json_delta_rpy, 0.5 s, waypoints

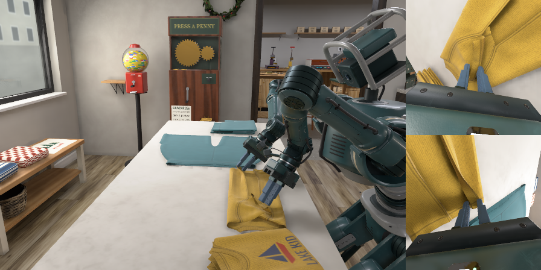R 415 -177 832, 60 1 -80, 80 1 60, 18. L 347 120 839, 48 29 -83, -71 -43 -56, 18. Base. Camera 458 1001 1296, 10 -96 -27, -99 -10 0

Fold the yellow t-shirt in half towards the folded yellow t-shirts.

{"right": {"position": {"x": -9.9, "y": -0.4, "z": 15.7}, "rotation": {"roll": -0.2, "pitch": 5.6, "yaw": 0.0}}, "left": {"position": {"x": -10.4, "y": -5.5, "z": 14.9}, "rotation": {"roll": -2.7, "pitch": 4.5, "yaw": -1.1}}}
